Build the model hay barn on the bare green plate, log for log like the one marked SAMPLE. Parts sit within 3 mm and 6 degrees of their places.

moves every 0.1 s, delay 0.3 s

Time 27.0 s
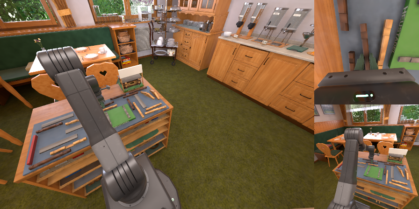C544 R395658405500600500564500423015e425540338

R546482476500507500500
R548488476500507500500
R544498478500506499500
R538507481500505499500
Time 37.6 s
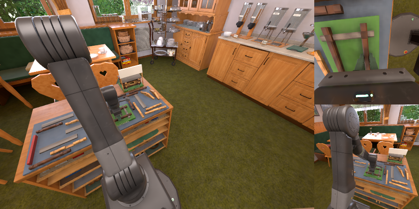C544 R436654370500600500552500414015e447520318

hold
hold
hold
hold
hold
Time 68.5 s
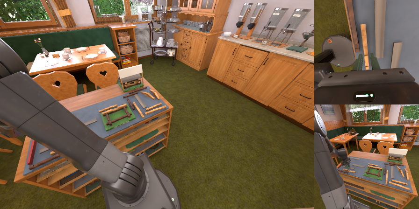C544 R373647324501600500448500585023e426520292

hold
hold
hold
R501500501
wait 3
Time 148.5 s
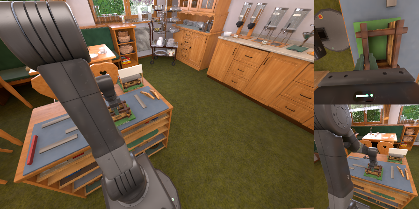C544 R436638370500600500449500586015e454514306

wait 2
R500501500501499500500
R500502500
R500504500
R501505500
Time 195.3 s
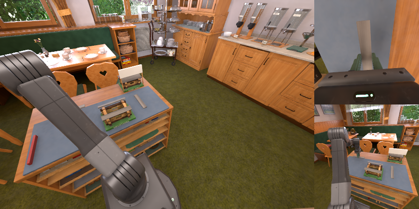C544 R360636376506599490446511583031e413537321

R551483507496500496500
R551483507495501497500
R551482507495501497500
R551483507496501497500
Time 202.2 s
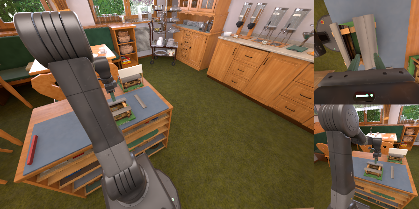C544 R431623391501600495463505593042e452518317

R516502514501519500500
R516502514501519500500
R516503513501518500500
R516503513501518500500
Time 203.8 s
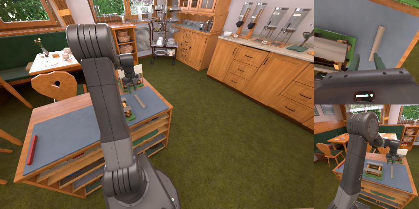C544 R458628416499600500569501573042e459526335

R510532509501510499500
R505537504
R502531500
R501520499
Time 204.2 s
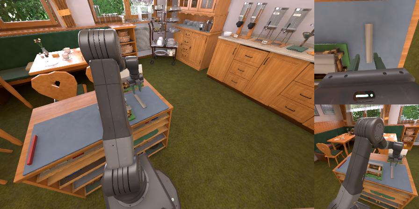C544 R465637422500600500584500554042e461532343

R500509498
hold
hold
hold
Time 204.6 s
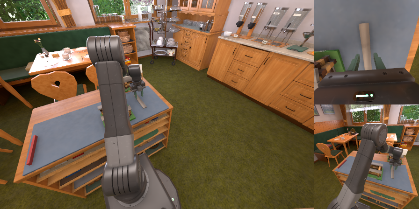C544 R466649422500600500585500553042e460535347

R499506499
R499513498
R500517498500500501500
R500517499
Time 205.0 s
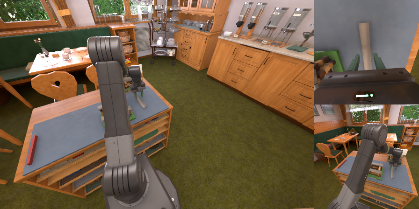C544 R466650422500600500585499553042e460535348

R500514499
R500509499
R500503499500500500500
R500500499
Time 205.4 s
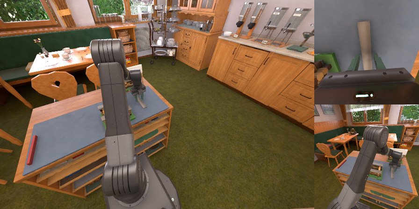C544 R466657422499600500585500553042e460538351

hold
R499499499500500500483
hold
hold
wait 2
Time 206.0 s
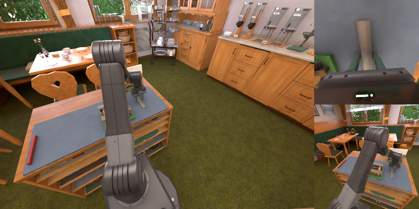C544 R465658422499600500585501553042e460539352

hold
hold
hold
R500487499500500500490
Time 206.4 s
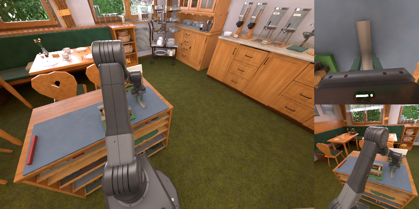C544 R465658422499600500585501553031e460539352

R500473499
R500459499
R499451497
R495450491500496499500
R491455485501492498500
R490469482502487497500
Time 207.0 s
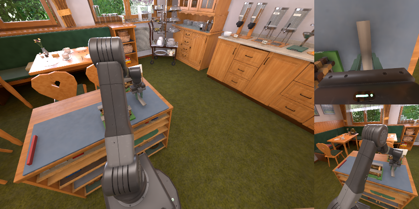C544 R465646422499600500585501553031e461533344

R490481482502484497500
R490488483503482497500
R489490482503482497500
R489492481503481498500
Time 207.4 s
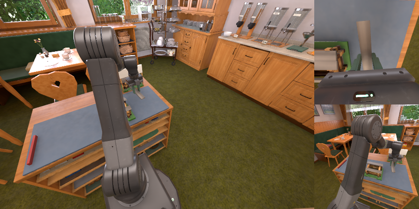C544 R462630416502600502576497565031e460525333

R488493481503481498500
R488494482504482498500
R488495481504482498500
R488496481504482499500
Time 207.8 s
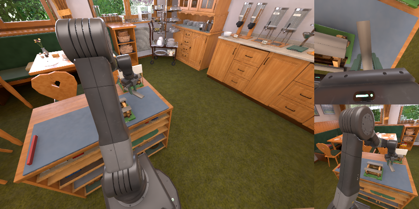C544 R457626409505600508555491583031e459520323

R488495481504482499500
R488495481504481499500
R487496481504481499500
R487496481504482499500
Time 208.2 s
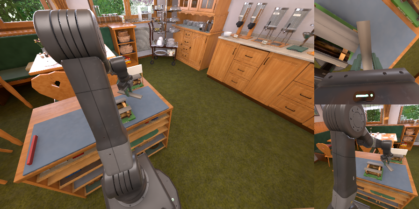C544 R452624401504599515531485594031e459516314

R487495481504482500500
R487496481504482501500
R487496481504482501500
R487496482504481501500
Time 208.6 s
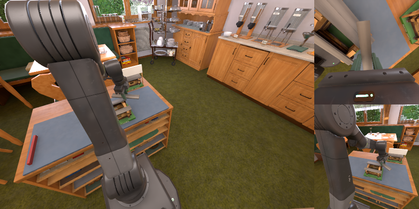C544 R446622394501598522504478598031e460513304

R486497481504481501500
R485499481504482501500
R484501482504482502500
R484507483503484502500
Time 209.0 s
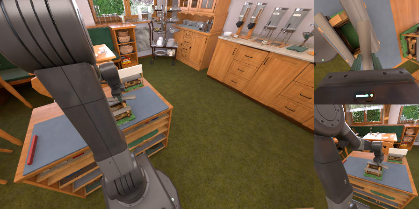C544 R441621386493596527477472593031e462511296

R484512485502486501500
R487515492501492501500
R493515499501497501500
R497509502
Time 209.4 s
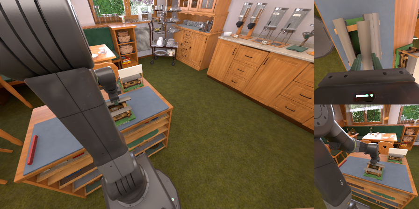C544 R434623379484594529455467583031e463510292

hold
hold
R501500499
hold
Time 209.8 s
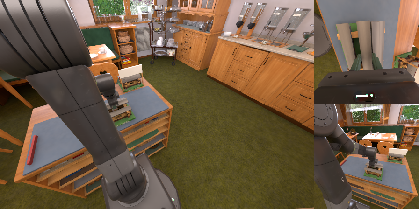C544 R431628378482594529451465580031e461511294

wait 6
R500501500
R501503499500500499500
R501504499
R500504499
R500504499
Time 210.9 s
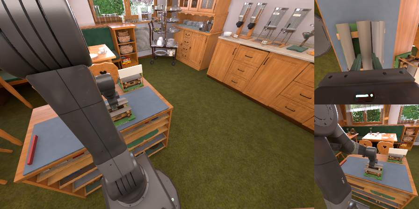C544 R431628378482594529452466580031e461511295

hold
R500501500
hold
hold
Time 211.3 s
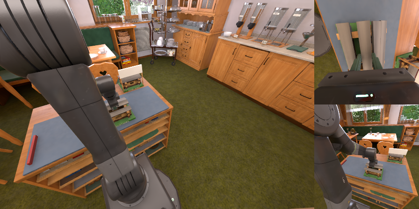C544 R431630378483594529451466580031e460511296

R501500500500500500500
hold
R500500500500500500511
hold
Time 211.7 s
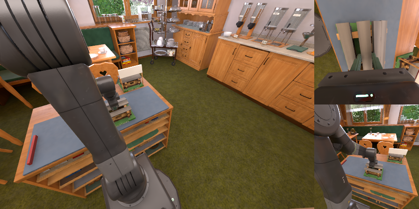C544 R431630378482594529451466580031e460511296

hold
hold
hold
hold
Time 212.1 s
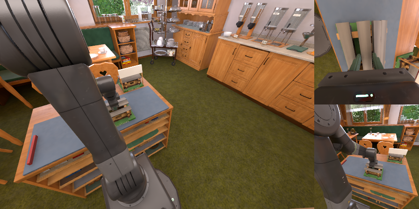C544 R431630378482594529451466580042e460511296

R501497498494500496500
R502496497489500493500
R502497497488500493500
R502498496489500493500
R502499495490500494500
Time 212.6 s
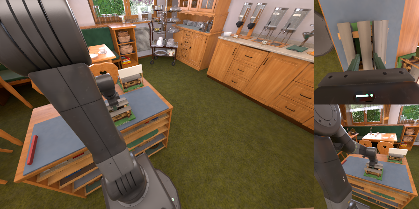C544 R431629377487597521450475583042e459512298

R503500495491500495500
R504501494495500497500
R504502494
R503502494
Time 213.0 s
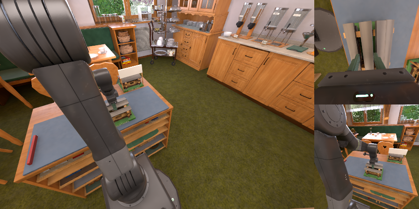C544 R433629375496600507448492585042e457513302

R502501496
hold
R501500499
R501500499
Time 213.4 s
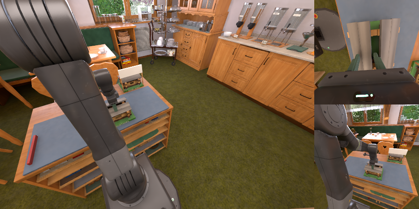C544 R434630373497600505448494585042e457513302

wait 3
R498488498500500500480
R492477495500502500500
R477477487500506500500
R463485480499510500500
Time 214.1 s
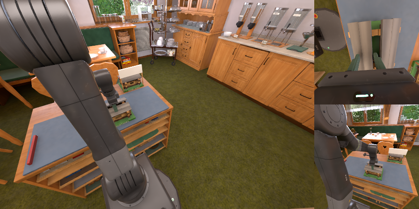C544 R434630373497600505448494585042e458512300

R456495478499515500500
R456502478499518500500
R456507478499519500500
R457508478499519500500
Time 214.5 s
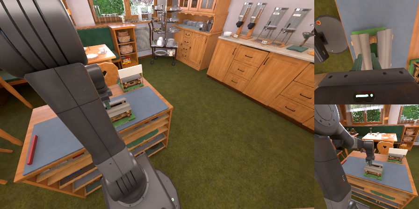C544 R422622367498600505458494591022e457511295

R457508479499519500500
R457507479499519501500
R457507479499519501500
R458508478499519501500
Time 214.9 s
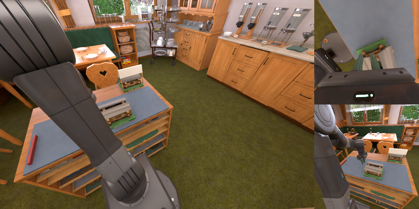C544 R404624358500600505485495599022e449513296

R457508478499519501500
R457507478499519501500
R458507479499519500500
R458507479499519501500
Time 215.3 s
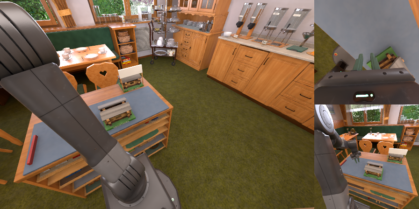C544 R385628349501600503513496599022e439516296

R457507479499519501500
R458507478499519501500
R458507478500519501500
R458507479500519501500
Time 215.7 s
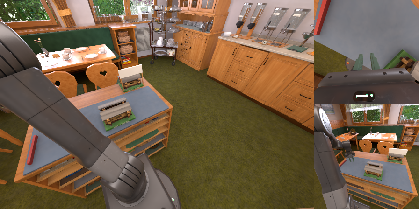C544 R366631340501600502540497591022e427520295

R458507479499519501500
R458508479499519501500
R457510479499519501500
R458513479500518501500
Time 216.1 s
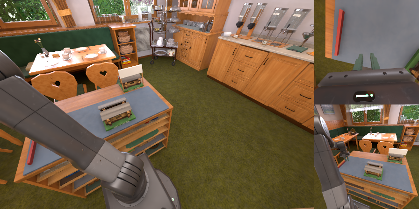C544 R348635331501600501564498576022e414527294

R464519481500514502500
R471523485500509502500
R483522492500505501500
R494517496
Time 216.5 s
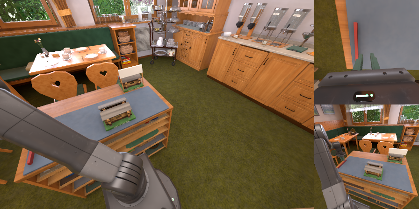C544 R329640322501600501583499556022e402536291

R500509499
hold
hold
hold
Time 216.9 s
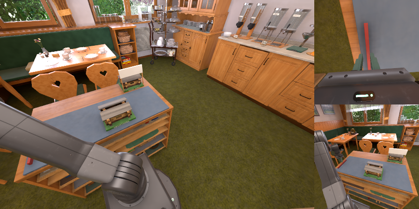C544 R323649319500600501586499551022e396541290

hold
hold
R502498501
hold
R502499500
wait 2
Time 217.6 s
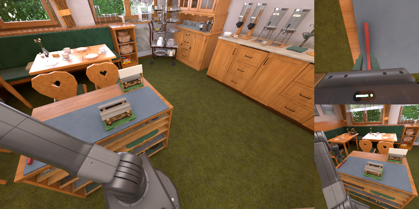C544 R323649319500600501586500551022e396541290

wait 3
R503506500499501500500
R505513501
R504514501
R502510500
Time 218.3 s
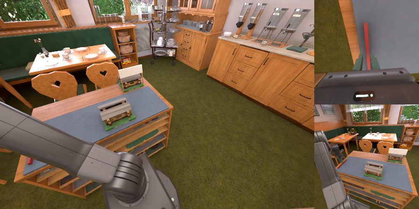C544 R323650319500600500586500551022e396541291

R501505499
hold
hold
R501499500500501500485
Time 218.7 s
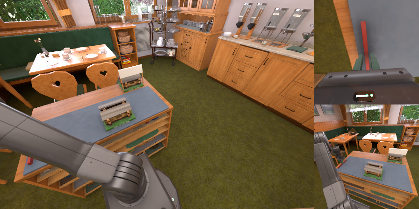C544 R324655319500600500586500550022e395543291

hold
hold
hold
hold
hold
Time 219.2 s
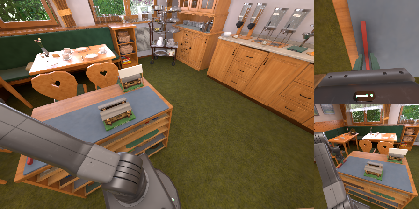C544 R324655319500600500587500550012e394543291

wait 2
R504487501
R508475503500501500500
R520468511500505500500
R531469519501510499500
R539473524501515498500
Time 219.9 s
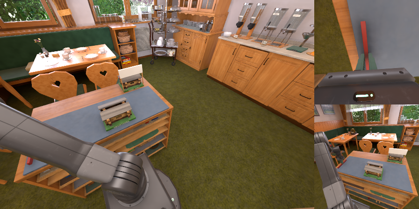C544 R325652320500600500587500549011e397540291

R542480525501518497500
R543484526501519497500
R543486525501519497500
R543486525501519497500
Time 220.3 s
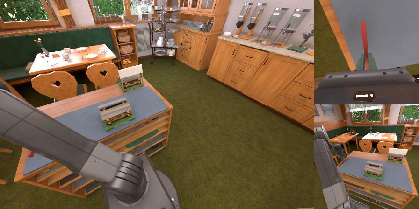C544 R338640328502600500594498534011e409531294

R542486525500519497500
R542486525500518498500
R543487525500518497500
R543486525500519497500
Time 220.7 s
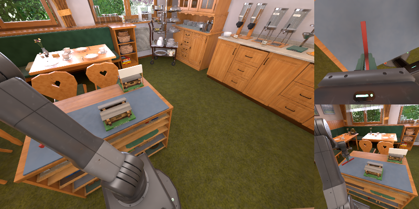C544 R356634339506600500600494506011e420524298

R543486525500519497500
R543486525500519497500
R542487525499519497500
R542486524499519497500
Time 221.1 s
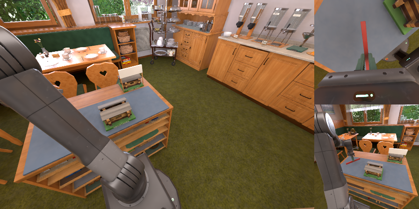C544 R374628350509600497597490478011e430520301

R542487524499519497500
R543486524499518498500
R542487524499518498500
R542487524499519498500
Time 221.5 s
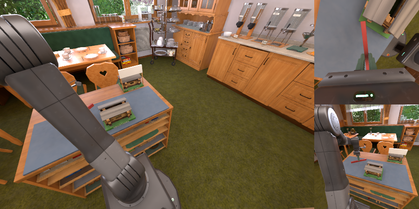C544 R392623360512599493587486452011e438518304

R542487524499519497500
R543490524498518498500
R543497523498517498500
R539509518499513498500
